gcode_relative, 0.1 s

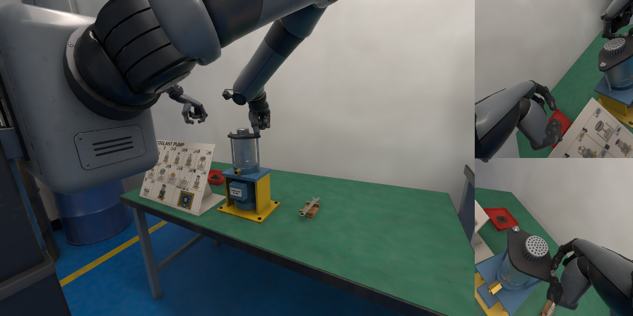R 581 -50 308, 0 -2 -100, 95 33 -1, 5, tips 16 31 107, 25 59 108, 6 45 63, -13 42 57. L 552 253 351, 1 0 -100, -97 26 -1, 6, tips 18 -31 108, 25 -62 109, 6 -43 74, -13 -40 67. Base. Camera -94 -499 456, 74 61 -27, 62 -78 -8

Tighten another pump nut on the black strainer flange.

T1 G91 G1 X0.2 Y-0.2 Z0.5 A0.1 B0.0 C6.7 S1.6
T1 M100 (index) 0.0 -3.0 0.0
T1 M100 (middle) 0.0 0.0 4.0
T1 M100 (ring) 0.0 0.0 3.0
